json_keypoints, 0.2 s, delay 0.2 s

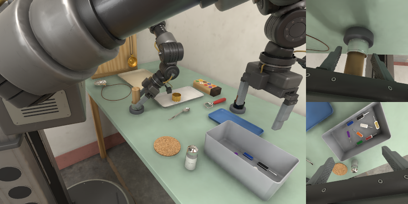R 563 -288 215, 0 0 -100, 0 -100 0, 110. L 342 133 54, -65 17 -74, -26 -97 0, 68. Base. Camera 172 -565 471, 29 81 -51, 95 -33 1
{"right": {"points": [563.3, -288.2, 335.0, 563.4, -223.1, 215.0, 563.4, -353.1, 214.9]}, "left": {"points": [419.6, 112.3, 142.9, 330.3, 90.1, 54.1, 352.9, 175.4, 53.9]}, "base": [0.0, 0.0, 0.000]}

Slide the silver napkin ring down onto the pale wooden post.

{"right": {"points": [563.3, -288.2, 334.8, 563.4, -223.1, 214.8, 563.4, -353.1, 214.7]}, "left": {"points": [469.0, 99.7, 199.0, 379.8, 77.5, 110.2, 402.3, 162.7, 110.0]}, "base": [0.2, 0.0, 0.001]}
